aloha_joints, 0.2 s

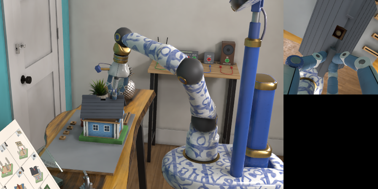R joints -72 41 -114 99 42 92 54, 437 -12 200, 12 -2 -99, -12 -99 0, 5, tips 0 -15 146, 8 6 143, -2 6 144. Torso joints 521. Base. Camera 316 1500 753, 1 -94 -34, -100 -2 3
[-1.248, 0.723, -1.990, 1.732, 0.730, 1.614, 0.947, 0.04, 0.000, -0.015, 0.146, 0.008, 0.006, 0.143, -0.002, 0.006, 0.144, 0.521, 0.000, 0.000, 0.000]

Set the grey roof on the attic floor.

[-1.270, 0.735, -2.015, 1.765, 0.752, 1.595, 0.966, 0.20, 0.000, 0.013, 0.128, -0.020, -0.011, 0.118, 0.026, -0.015, 0.114, 0.521, 0.000, 0.000, 0.000]
